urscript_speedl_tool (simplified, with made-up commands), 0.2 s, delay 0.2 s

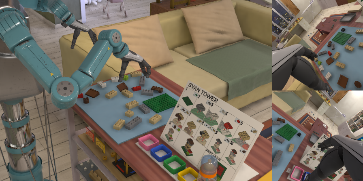R -7 715 1347, 0 100 0, 91 0 42, 96, tips 15 -12 123, 21 106 124, 4 106 125. L -260 726 1712, 0 100 0, -91 0 -42, 96, tips 15 12 123, 21 -106 124, 4 -106 125. Base. Camera 1852, 0 50 87, 100 -1 0

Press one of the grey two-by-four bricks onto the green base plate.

right: speedl(in_tool([0.000, 0.000, 0.000, 0.00, 0.00, 0.00]), a=5)
right: rq_move(0)
right: set_thumb([0.000, 0.000, 0.000])
right: set_index([0.000, 0.000, 0.000])
right: set_middle([0.000, 0.000, 0.000])
left: speedl(in_tool([0.000, 0.000, 0.000, 0.00, 0.00, 0.00]), a=5)
left: rq_move(0)
left: set_thumb([0.000, 0.000, 0.000])
left: set_index([0.000, 0.000, 0.000])
left: set_middle([0.000, 0.000, 0.000])
set_base([0.117, -0.166, -0.34])
